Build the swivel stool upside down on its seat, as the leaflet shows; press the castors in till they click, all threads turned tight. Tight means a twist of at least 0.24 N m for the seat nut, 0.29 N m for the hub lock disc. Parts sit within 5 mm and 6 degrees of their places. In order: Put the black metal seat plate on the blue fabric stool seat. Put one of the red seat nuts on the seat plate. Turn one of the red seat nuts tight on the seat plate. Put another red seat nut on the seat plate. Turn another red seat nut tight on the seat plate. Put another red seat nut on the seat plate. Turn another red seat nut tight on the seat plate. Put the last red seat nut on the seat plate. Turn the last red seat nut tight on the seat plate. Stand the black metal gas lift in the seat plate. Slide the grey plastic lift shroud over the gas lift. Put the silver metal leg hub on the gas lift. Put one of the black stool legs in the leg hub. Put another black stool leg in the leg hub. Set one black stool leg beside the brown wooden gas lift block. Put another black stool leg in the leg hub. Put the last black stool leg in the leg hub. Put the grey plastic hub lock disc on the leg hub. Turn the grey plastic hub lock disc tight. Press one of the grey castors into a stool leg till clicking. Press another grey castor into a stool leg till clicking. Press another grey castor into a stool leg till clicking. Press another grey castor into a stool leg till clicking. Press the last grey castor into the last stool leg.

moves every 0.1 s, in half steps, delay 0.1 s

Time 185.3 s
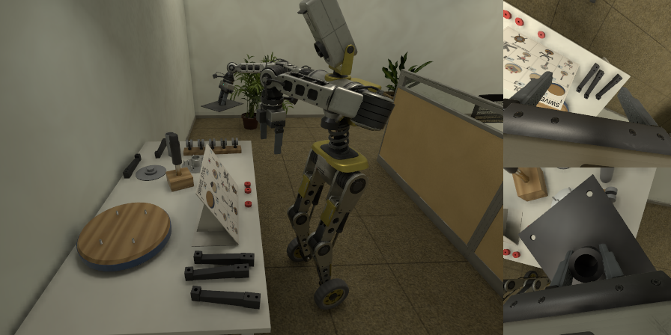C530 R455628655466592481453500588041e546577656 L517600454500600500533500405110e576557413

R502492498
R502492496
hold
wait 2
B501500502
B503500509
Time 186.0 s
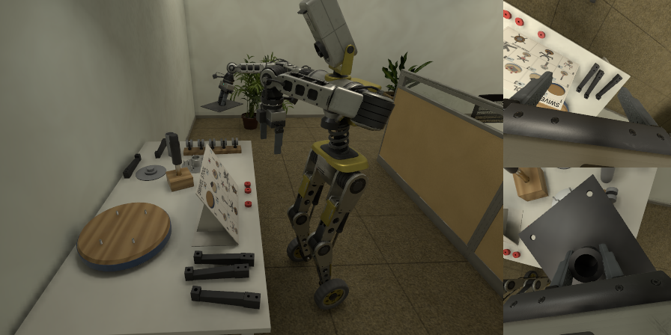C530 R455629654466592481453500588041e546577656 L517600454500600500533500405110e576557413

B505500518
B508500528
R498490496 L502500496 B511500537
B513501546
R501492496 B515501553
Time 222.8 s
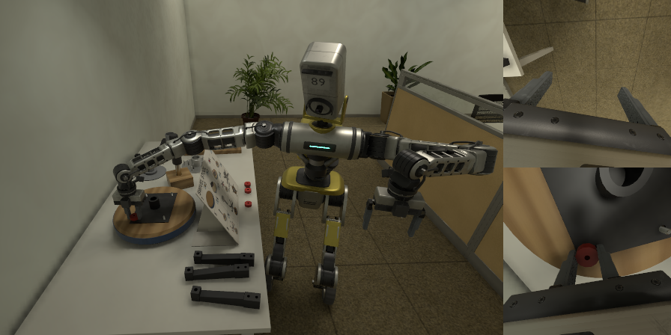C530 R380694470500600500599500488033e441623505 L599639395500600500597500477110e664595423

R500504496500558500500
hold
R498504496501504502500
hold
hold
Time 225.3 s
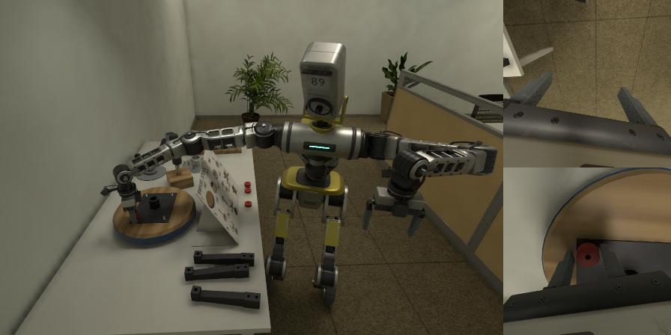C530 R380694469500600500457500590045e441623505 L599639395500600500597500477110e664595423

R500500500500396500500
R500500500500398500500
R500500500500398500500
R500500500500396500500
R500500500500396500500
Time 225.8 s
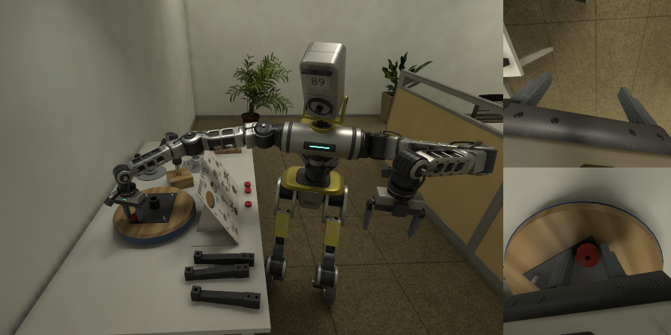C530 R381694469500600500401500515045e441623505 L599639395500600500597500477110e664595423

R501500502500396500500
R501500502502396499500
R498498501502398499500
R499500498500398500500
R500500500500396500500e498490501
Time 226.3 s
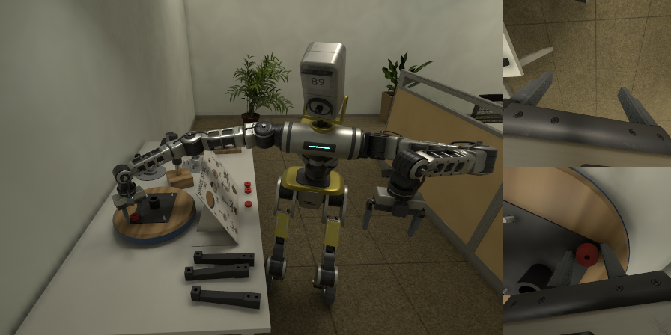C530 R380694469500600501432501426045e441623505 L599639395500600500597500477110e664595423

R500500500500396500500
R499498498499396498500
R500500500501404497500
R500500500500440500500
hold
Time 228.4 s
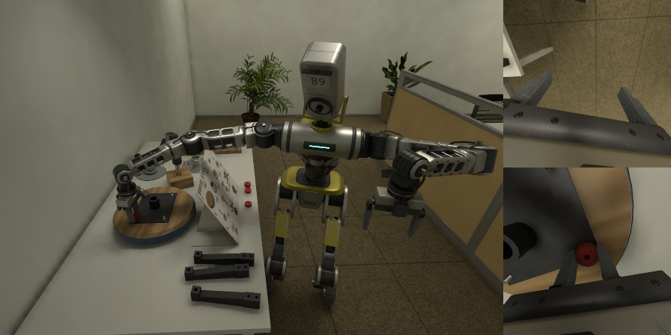C530 R380694470500600501481501402033e441623505 L599639395500600500597500477110e664595423

R502500499500602500500
R502500499501602502500
R502500499501602502500
R502500499500602500500
R502500499500602500500
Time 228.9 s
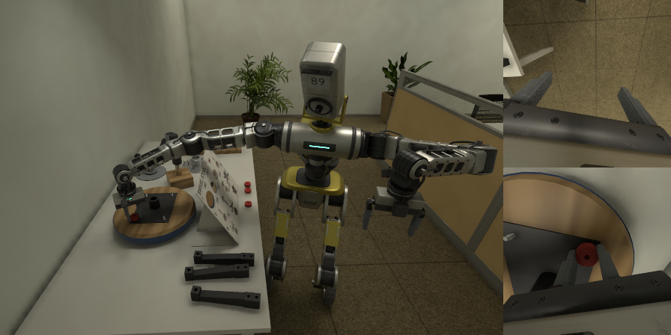C530 R380694470500600501408501461033e441623505 L599639395500600500597500477110e664595423

R502500499500602500500
R501500497500604500500
R501500497501604502500
R502500499501602502500
R502500499501602502500
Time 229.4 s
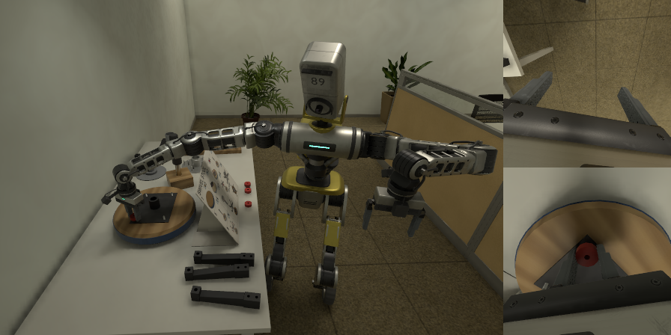C530 R380694470501600500416500554033e441623504 L599639395500600500597500477110e664595423

R500500500501602502500
R499500498501602502500
R501500497501602502500
R501500497501602502500
R500500500501602502500
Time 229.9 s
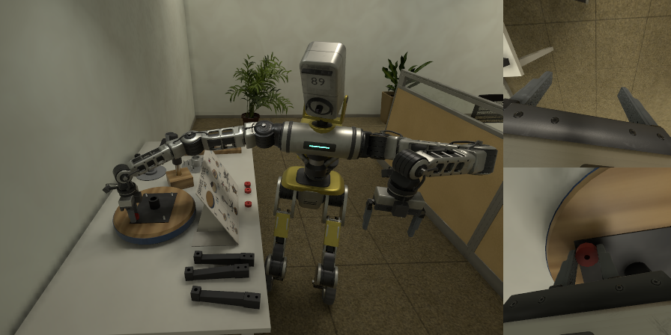C530 R380694469500600500497500600033e441623505 L599639395500600500597500477110e664595423

R500500500501602502500
R500500500501602502500
R501500497501602502500
R501500497500602500500
R499500498500602500500
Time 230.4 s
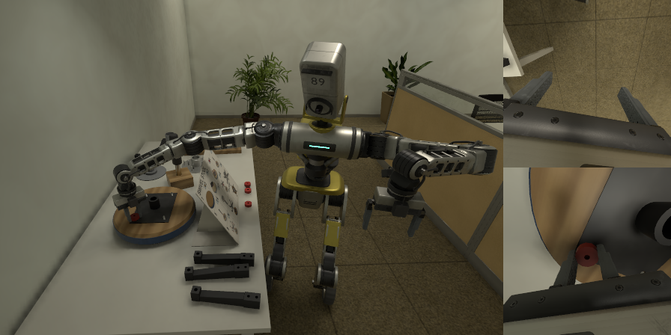C530 R380694470500600500580500559033e441623505 L599639395500600500597500477110e664595423

R500500500500602500500e498494496
R500500500501602502500
R500500500501602502500
R501500497500596500500
R499500498500560500500
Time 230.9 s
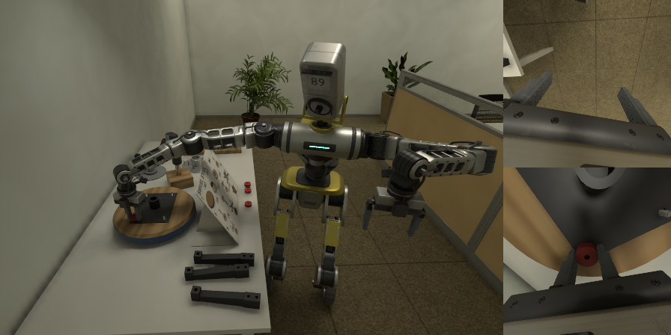C530 R380694470500600501595500468033e441622505 L599639395500600500597500477110e664595423

hold
R500500500501504502500
hold
hold
R499500498500498500512
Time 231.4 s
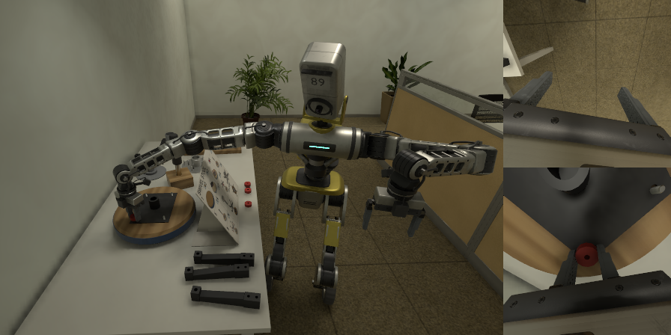C530 R380694470500600501587500451033e441622505 L599639395500600500597500477110e664595423

hold
R500500500
hold
R499500503501494502500
R498500501501456502500
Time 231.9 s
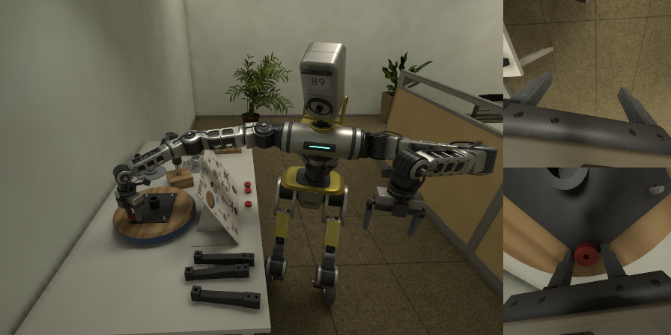C530 R381694469500600501588500452045e441622505 L599639395500600500597500477110e664595423

R500500500500418500500
R500500500499400498500
R500500500500396500500
R500500500500396500500
R500500500500396500500
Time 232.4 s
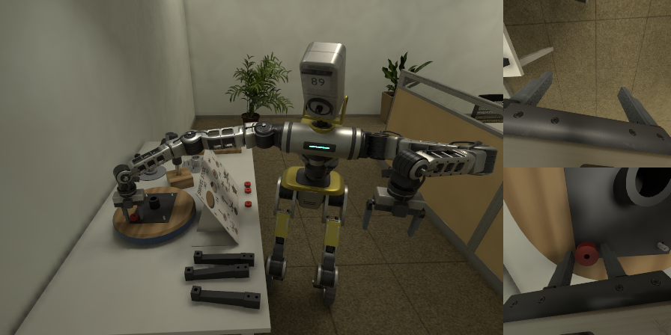C530 R380694469499600500595501531045e441622505 L599639395500600500597500477110e664595423

R500500500500398500500
R500500500500398500500
R500500500502396499500
R500500500502396499500
R500500500500396500500
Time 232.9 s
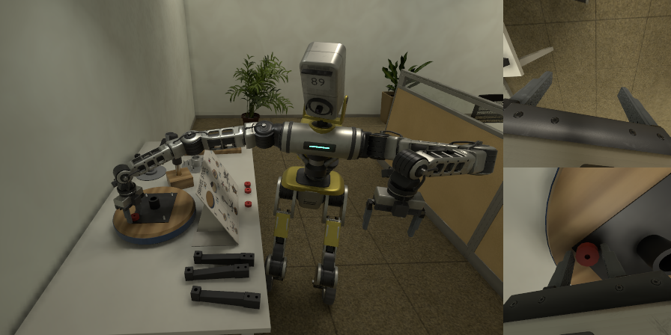C530 R380694469500600500528500596045e441623505 L599639395500600500597500477110e664595423

R500500500500396500500
R500500500500396500500
R500500500500396500500
R500500500500398500500
R500500500500398500500
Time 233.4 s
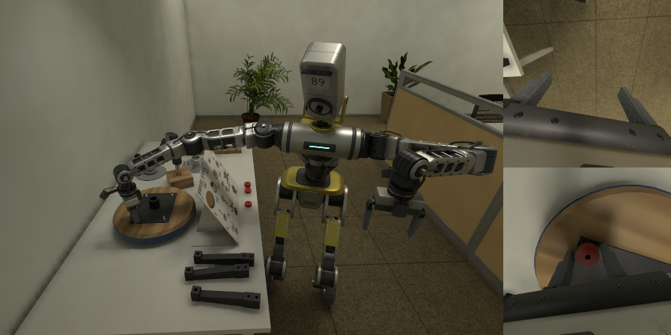C530 R380694469500600500435500576045e441623505 L599639395500600500597500477110e664595423

R500500500502396499500
R500500500502396499500
R500500500499396498500e501492497
R501500502499396498500
R498500501500398500500
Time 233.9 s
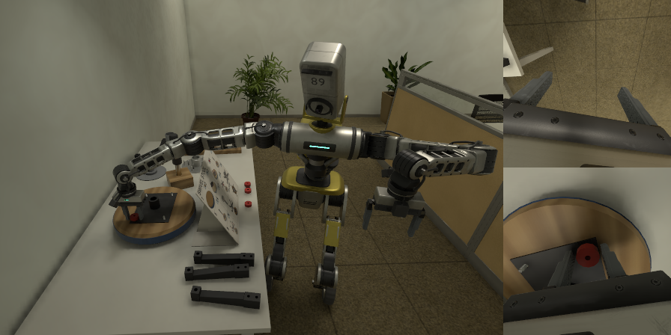C530 R381694469500600500401500488045e441623505 L599639395500600500597500477110e664595423

R500502500500398500500
R500500500500396500500
R500498500500396500500
R500500500502396499500
R500500500502396499500
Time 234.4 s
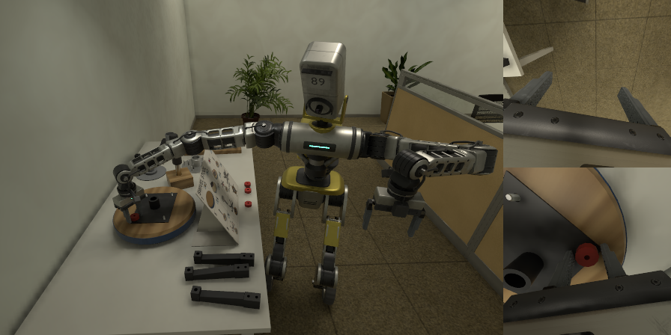C530 R380694469500600501454500411045e441623505 L599639395500600500597500477110e664595423

R500500500500396500500
R500500500500404500500
R500500500500440500500
hold
hold
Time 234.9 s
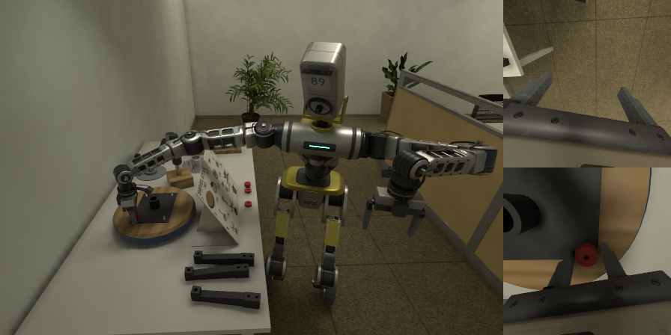C530 R381694469499600501528501404045e441623505 L599639395500600500597500477110e664595423

hold
R500500500500500500495
hold
R500500500500500500495
hold
R500500500500500500495
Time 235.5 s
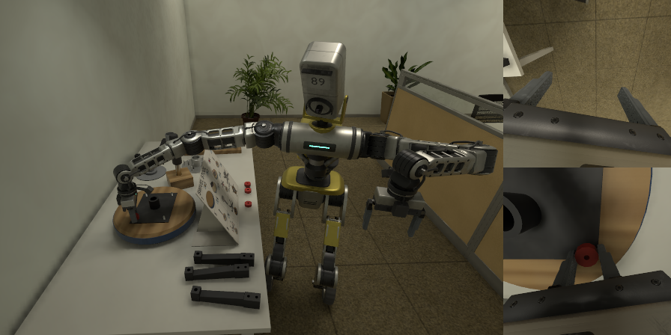C530 R381694469499600501528501404035e441623506 L599639395500600500597500477110e664595423

hold
hold
hold
R499500498500524500495
R499500498500566500500
R500500500500594500500
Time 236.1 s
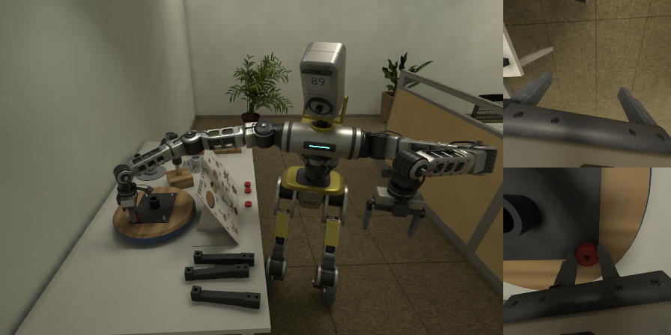C530 R380694470499600501521501402033e441623505 L599639395500600500597500477110e664595423

R500500500500602500500
R500500500500604500500
R500500500500604500500
R500500500500604500500
R500500500498604501500
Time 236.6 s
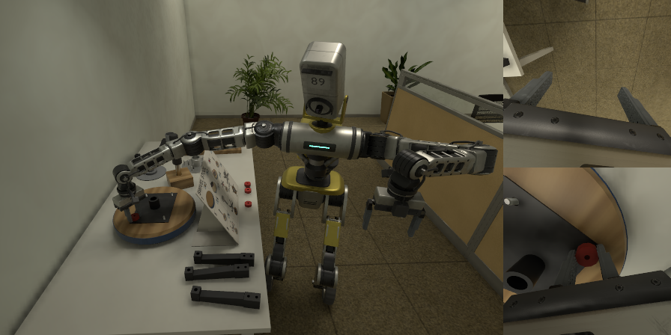C530 R380694469500600501434501425033e441623504 L599639395500600500597500477110e664595423

R500500500501604502500
R500500500500604500500
R500500500498602501500
R500500500501602502500
R502500499501604502500
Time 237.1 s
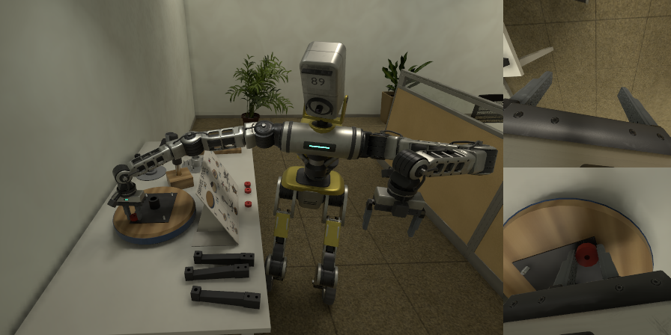C530 R380694469500600500401500513033e441623504 L599639395500600500597500477110e664595423

R502500499501604502500
R502500499501604502500
R500500500501604502500
R502500499500604500500e501490502
R502500499500604500500
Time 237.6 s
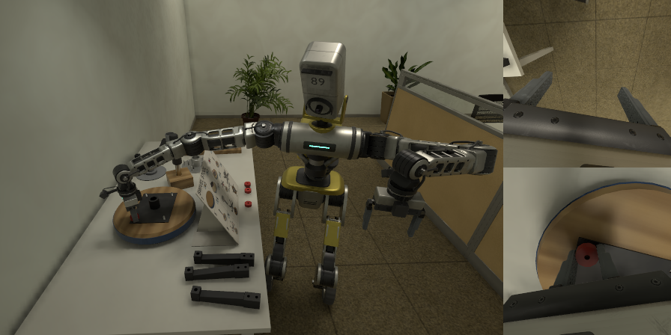C530 R380694469500600500456500590033e441623505 L599639395500600500597500477110e664595423

R502500499501602502500
R502500499501602502500
R502500499500604500500
R502500499500604500500
R501500497500604500500
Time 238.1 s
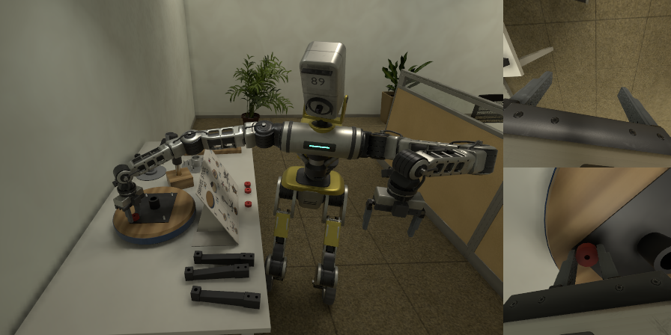C530 R380694470500600500550500587033e441622505 L599639395500600500597500477110e664595423

R501500497500604500500
R501500497500602500500
R501500497500602500500
R501500497501604502500
R499500498501604502500
